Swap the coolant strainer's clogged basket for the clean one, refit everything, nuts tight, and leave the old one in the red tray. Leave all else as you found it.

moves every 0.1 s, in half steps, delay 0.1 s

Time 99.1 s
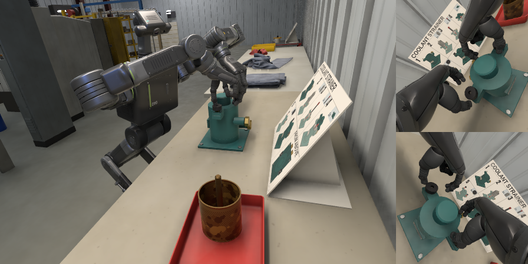C526 R520570440500600500598500520048t520514625i524577626m507577625r490540566l479539559e428540402 L529570471500600500434500575051t513489625i524423626m506423626r490460566l478461559e541527563

R511496457t496502500 L444496503t502495500
R486494452t496500500
R465496461t497499500 L494496502
R451500479
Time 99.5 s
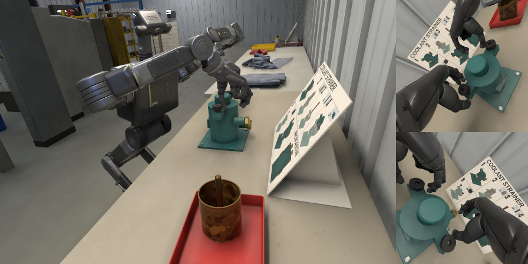C526 R521570431500600500598500520044t516518625i524577626m507577625r490540566l479539559e425542401 L521570471500600500434500575047t514484625i524423626m506423626r490460566l478461559e540525561

R437498510
R433496533e450496492 L499498503
R454496532e469490496 Le497494502
hold
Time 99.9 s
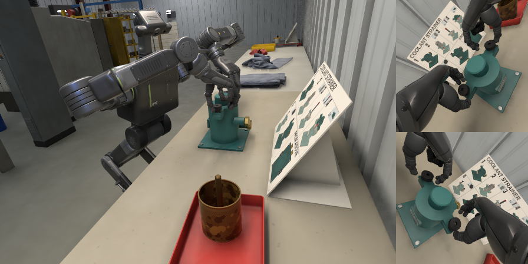C526 R509570433501600500598499520045t515516625i524577626m507577625r490540566l479539559e415542399 L521570470500600500434500575046t514484625i524423626m506423626r490460566l478461559e540525561

R499498506
hold
hold
hold
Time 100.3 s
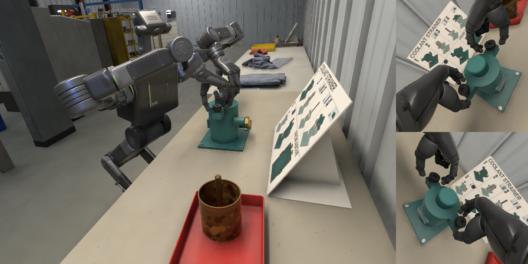C526 R509570434500600500598500520045t515516625i524577626m507577625r490540566l479539559e415541399 L522570470500600500434500575046t514484625i524423626m506423626r490460566l478461559e540524561

Rt500503500i500497500m500498501 Lt501497500i500503500m500503500
Rt500505500i500494500m500496501 Lt501495500i500505500m500505500
Rt500506500m500495500 Lt500495500i500506500m500505500
Rt500505500i500494500m500494500 Lt500495500i500506500m500506500
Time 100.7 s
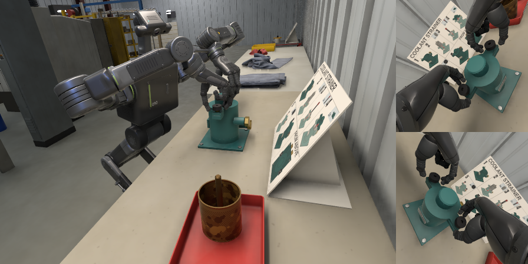C526 R509570434500600500598500520039t515520625i524573626m507574626r490540566l479539559e415541399 L521570471500600500434500575039t515481625i524427626m506426626r490460566l478461559e540524561

Rt500505500i500494500m500494500 Lt500495500i500506500m500506500
Rt500505500i500494500m500494500 Lt500495500i500506500m500506500
Rt500505500i500494500m500494500 Lt500495500i500506500m500506500
Rt500501500i500498500m500499500 Lt500495500i500501500m500501500
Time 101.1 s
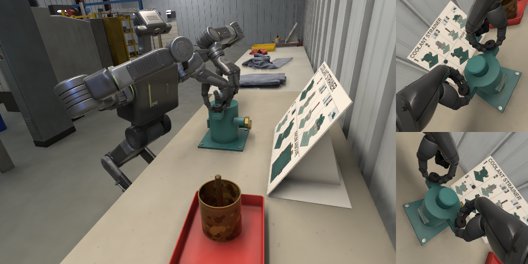C526 R509570434500600500598500520027t515525625i524566626m507568626r490540566l479539559e415541399 L521570470500600500434500575027t515475625i524433626m506433626r490460566l478461559e540524561

Rt501512497i499494498m499494498r500500499l500501499 Lt500494499i499504499m500504499
R498498501t502524492i498489496m499489495r500500497l501501498 Lt501482495i498510497m499509496r500499498l501500498
Rt503532488i497484495m499485493l501501497 Lt503472490i497516495m499515494r500500497
Rr500500497 Lt503470488i497517494m499516493r500500497l501500497
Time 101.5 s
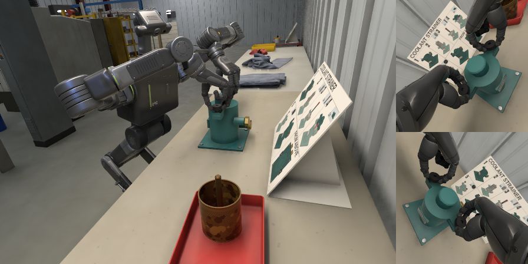C526 R509570434500600500598500520023t515527624i524565625m506566625r490541563l479540557e415541399 L521570470500600500434500575023t515472625i524434626m506434626r490460564l479461558e540524561

R499496503500506500500t503531488i497483494m500484493r500500497l500500498 L499498503500502500500t503469488i498519494m500517493r500500497
R501496502498530501500r500500497l500500498 L499498503500516500500t503470488r500500497l501500498
R501496502498558501500r500500497l500500498 L499498503500532500500i497518494r500500497l500500498
R499496503500572500500 L498498501500540500500t503469488r500500497l500500498
